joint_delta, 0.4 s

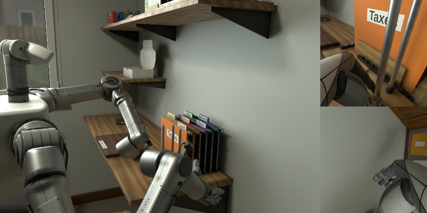R joints -2 54 27 130 -128 77 -37, 539 -405 214, 85 49 -17, 23 -66 -71, 104, tips 9 -10 133, 25 112 135, 7 113 135, -11 113 131. L joints 98 24 -104 104 -135 85 1, 616 -17 59, 52 -37 -77, -57 -82 0, 0, tips 16 -38 135, 17 -63 136, 7 -47 80, -11 -43 71. Torso joints 739. Base. Camera -26 -978 619, 53 82 -22, 84 -54 2

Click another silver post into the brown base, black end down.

Ri500500500r500500500 L504502502503504501498499t504465482i507534481m500500495r500500496 B500500500
